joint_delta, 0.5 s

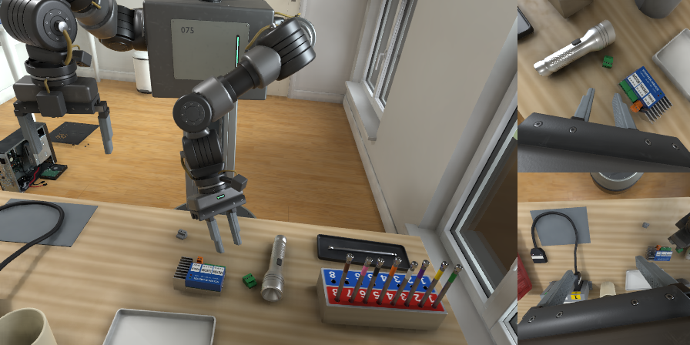R joints 130 21 -129 84 -71 39 147, 581 -251 259, 0 0 -100, 0 100 0, 110. L joints 102 -13 -125 74 -70 -7 26, 628 31 46, 45 25 -86, 48 -88 -1, 33. Torso joints 644. Camera 1148 -14 589, -81 15 -56, 13 99 8

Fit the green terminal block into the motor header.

R499501500501501499501500 L443514502409515472422500 T501
